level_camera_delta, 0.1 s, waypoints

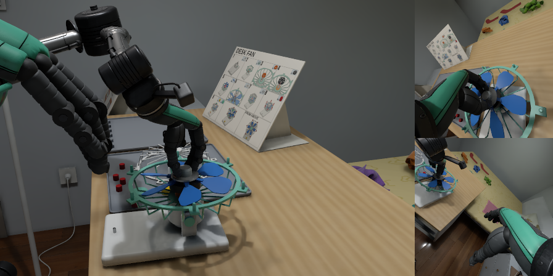R -151 120 274, 0 100 0, 92 0 40, 96, tips 15 -12 123, 21 106 124, 4 106 125, -13 107 122, -28 104 102. L -45 294 649, 0 100 2, -63 1 -77, 22, tips 15 -28 125, 24 -65 125, 7 -65 126, -10 -40 66, -21 -39 59. Base. Camera 442, 0 34 94, 100 1 0

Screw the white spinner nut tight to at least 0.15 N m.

R501501500501501500500t500500500i500500500r500500500 L501500500499563501483t501484495i499506498m499507497r500500497l500500497 B500499500
